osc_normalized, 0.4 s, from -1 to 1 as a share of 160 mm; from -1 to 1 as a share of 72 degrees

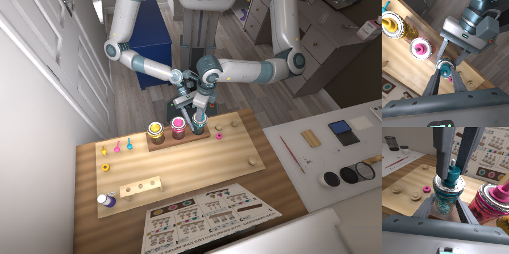R 528 -24 908, 74 41 -53, 49 -87 0, 64. L 528 -23 1009, 0 0 -100, -90 43 0, 33. Base. Camera 961 -114 1656, -49 6 -87, 2 100 5

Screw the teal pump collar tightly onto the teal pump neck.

[0.000, 0.000, 0.000, 0.000, 0.000, 0.000, 0.16, 0.001, 0.003, -0.024, 0.000, 0.000, 0.000, 0.64, 0.000, 0.000, 0.000]
